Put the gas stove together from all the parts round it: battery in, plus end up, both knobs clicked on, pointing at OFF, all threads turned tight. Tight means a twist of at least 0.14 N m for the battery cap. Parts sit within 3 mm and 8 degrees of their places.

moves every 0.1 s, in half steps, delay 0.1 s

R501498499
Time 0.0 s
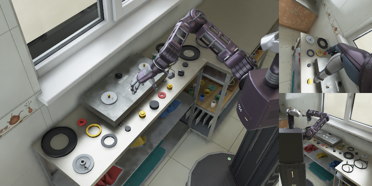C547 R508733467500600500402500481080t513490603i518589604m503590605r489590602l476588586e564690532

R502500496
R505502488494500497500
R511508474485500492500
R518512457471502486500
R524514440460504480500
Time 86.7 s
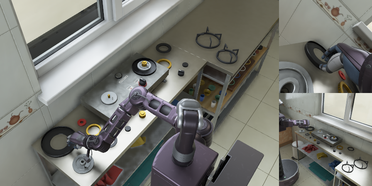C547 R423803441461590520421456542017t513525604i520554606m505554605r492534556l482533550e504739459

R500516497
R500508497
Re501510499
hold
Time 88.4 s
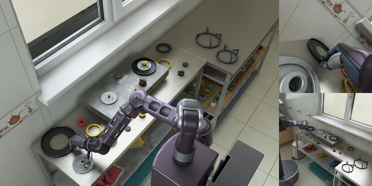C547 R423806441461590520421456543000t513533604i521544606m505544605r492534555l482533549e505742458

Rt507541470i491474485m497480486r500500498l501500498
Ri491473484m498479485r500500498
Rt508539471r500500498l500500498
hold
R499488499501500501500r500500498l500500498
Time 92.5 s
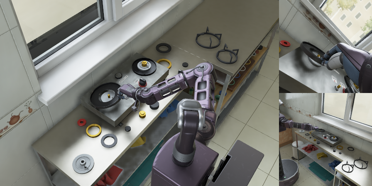C547 R479778496465589527430455555000t511536603i520543606m505546606r491536547l482535543e573722480

R496516498491500487500
R499516499489500485500
R502514496491500487500
R503512494492500488500e493500501
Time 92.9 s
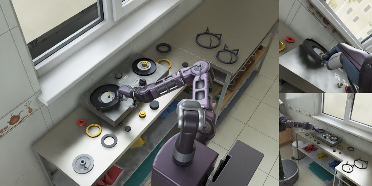C547 R478781496473594521426466558000t512536603i520543606m505545605r491536547l482535543e569720480

R505510493493500490500
R506508495493502493500
R506504495495502494500
R504506496496500496500
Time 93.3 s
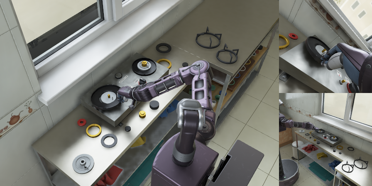C547 R480784495479596516424473560000t513535603i520543606m505545605r491536547l482535543e569720480

R502510496499500496500
R502514496499500496500
R502516496497500497500
R502516496497500497500t512540471i491473483m498477481
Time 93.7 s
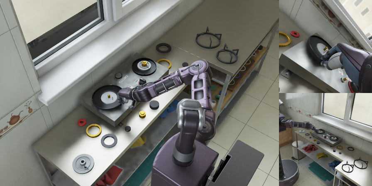C547 R480786495481597515424476560000t513535604i520543606m505544604r491536547l482535543e568720481

R500514497496500496500
R500510497
hold
hold
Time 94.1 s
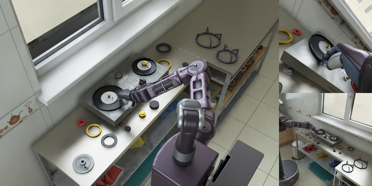C547 R480789495483598513423479560000t514534604i520543606m505543604r491536547l482535543e566721481

hold
Rt509533480i493479488m498483487
Rt503512495i498492497m499494496
Rt500499500i500501500m500501500
Rt500497500i500503500m500503500
Rt501496500i500505500m500505500
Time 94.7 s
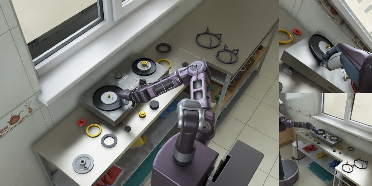C547 R480789495483598513423479560001t513532604i521544606m505545604r491536547l482535543e567721481

R499496499t500484500i500518499m500518500r500499503l500500501
R497474497t500479500i499522499m500520501l500498505
R495452491500498500500t499485500i499516499m500514501r500498506l500499503e514492498
R485446468500496497500t499494500i499507500l501498503e503486500
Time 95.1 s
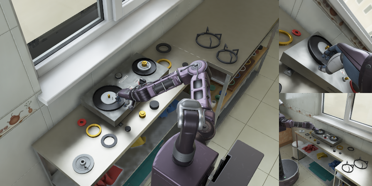C547 R480784494483598513423479560037t513514604i520564605m505564605r491535550l482533546e568720481

R468458440499494496500r500500503l501499502e476482503
R448480412497490494500t500501500r500500502l501499502e436482504
R436502393496488493500r500500502e413490503
R432512383495486491500l500500501e398496498
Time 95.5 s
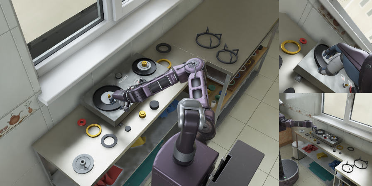C547 R471779479486599510419483556038t513514604i520565605m505564605r492534554l482532548e557717481

R432518383495484491500l500500501e396498492
R431518382495482491500r500500501e390504483
R434518385495482491500l500500501e389508473
R434518385495484491500e391506466
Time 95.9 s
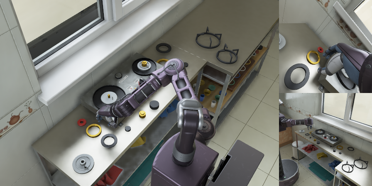C547 R459783459491599506413489548038t513514604i520565605m505564605r492534555l482532549e541717479

R434516385495484491500e389504455
R431520382496484493500e394512448
R434524385496484493500e398518441
R441534397497488494500e411530440
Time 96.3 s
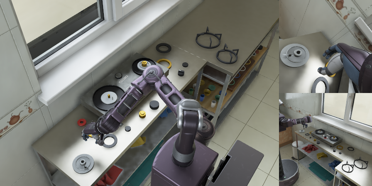C547 R444788433497600502407497537038t513514604i520565605m505564605r492534555l482532550e513720468

R452544411497490494500e424532440
R469554442
R484546474499496499500
R497528494
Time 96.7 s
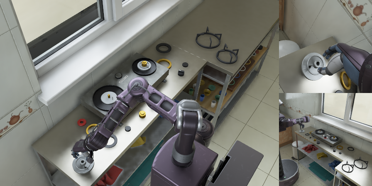C547 R437797421501600500405501533038t513514604i520565605m505564605r492534555l482532550e502726459

hold
R501500499
hold
hold
R500508500
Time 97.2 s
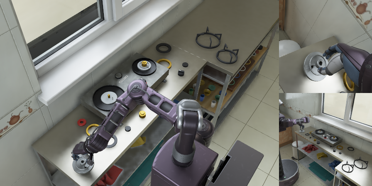C547 R437798421501600500405500532038t513514604i520565605m505564605r492534555l482532550e502728459

R499516501501498501500
R500522500
R500522497
R500518497
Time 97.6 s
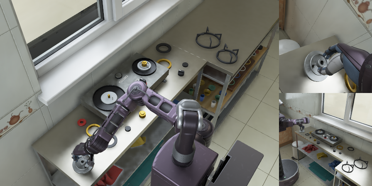C547 R437802421500600501405500531038t513514604i520565605m505564605r492534555l482532550e502730459

R500512497
R501506499
hold
hold
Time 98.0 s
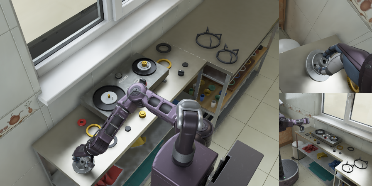C547 R437804421500600501405500531038t513514604i520565605m505564605r492534555l482532550e502732459

R499500499
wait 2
Rt500505500i500495500m500496500
hold
Rt500505500i500495500m500495500
Rt500504500i500494500m500496500
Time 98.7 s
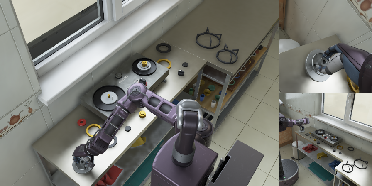C547 R437804421500600501405500531029t513518604i520560605m505560605r492534555l482532550e502732458

Rt500504500i500494500m500496500
Rt500499500i500494500m500496500
Ri500494500m500496500
Ri500499500m500496500
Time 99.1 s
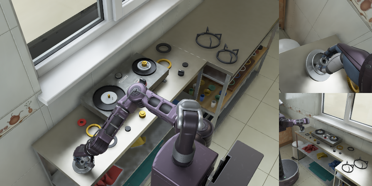C547 R437804421500600501405500531024t513518605i520555606m505555605r492534555l482532550e502732458

Rm500495500
Rm500495500
Rt500506499i499495499m500498499
Rt501514498i499491498m500496498r500500498l501501498
Rt501520495i499489497m500494496
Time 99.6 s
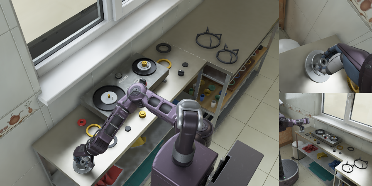C547 R437804421500600501405500531022t513518605i520553606m505552605r492534555l482532550e502732458

Rt501515496i499492497m500495497r500500497
R501496499i499493498l501500498
R503474503t501513497r500500498
R505450512500498500500r500500498l500500498e511458515
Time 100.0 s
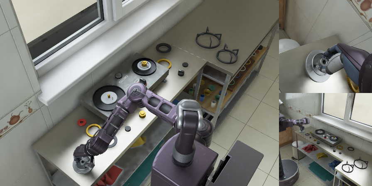C547 R437804421500600500405500531020t513520604i520552605m505553605r492534553l482533548e502732459

R514434539500496500500t501515496i498491497m500493497r500500498l500500498
R522432569500492500500t501517496i498490497m500492497r500500498
R532440595500490500500t502519495r500500498l500500498
R536450605500488500500r500500498e581454554
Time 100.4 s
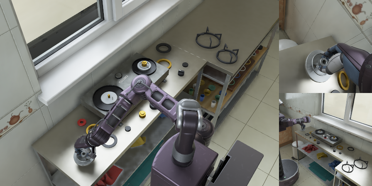C547 R440792431500600500404500528020t512520604i520552606m505553605r492534550l482533545e512721467

R540458607500488500500i498490496r500501498l500501499e587456548
R542460603500488500500i498489496m499491496l500501499e583458538
R549460602500486500500e590462534
R552460599500486500500e585462526
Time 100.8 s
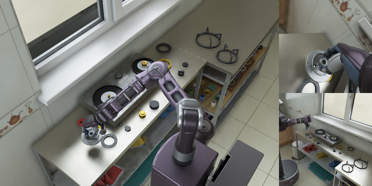C547 R447785450500600500402500521020t513520604i520552605m505553605r492534548l482534544e525714474

R556462598500486500500r500501499l500501499
R554462599501486499500e584490518
R549466602501486499500e576508515
R540470607501486499500
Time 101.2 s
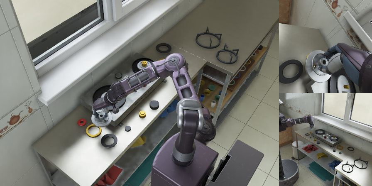C547 R459777472500600500401500510020t513520604i520552605m505553605r492535547l482535543e546710480

R527476610500488500500
R517480611501488499500
R505490606501490499500
R495502593501490499500
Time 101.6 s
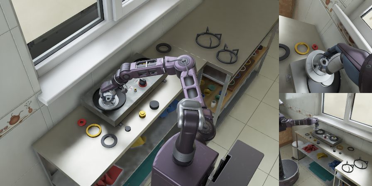C547 R464773493500600500400500503020t513520604i520552605m505553605r492535547l482535543e551713481

R490516563
R490522533501496501500
R494516511
hold
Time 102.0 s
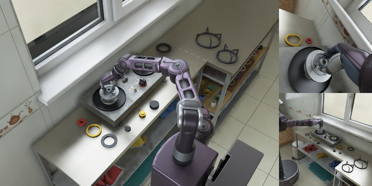C547 R463776507500600499400500498020t513520604i520552605m505553605r492535547l482535543e544721480

Rm500492497r499501499
hold
hold
R499498496
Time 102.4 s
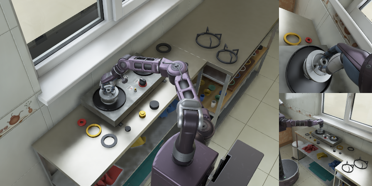C547 R463777507500600500400500498020t513520604i520552605m505553605r491536547l482535542e544721480

R497498494501500499500
R499500493
R499502493
R499504496
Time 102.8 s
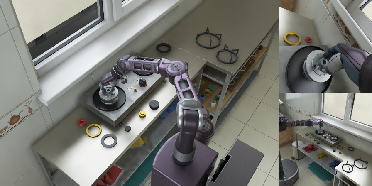C547 R462777507500600500400500498020t513520604i520552605m505553605r491536547l482535542e544721480

R500506497
R500508497
R502510496
R500508497
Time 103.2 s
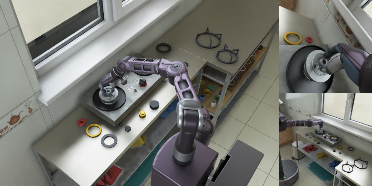C547 R462779507500600500400500498020t513520604i520552605m505553605r491536547l482535542e543722480

R500508497
R500508497
R500508497
R500508497
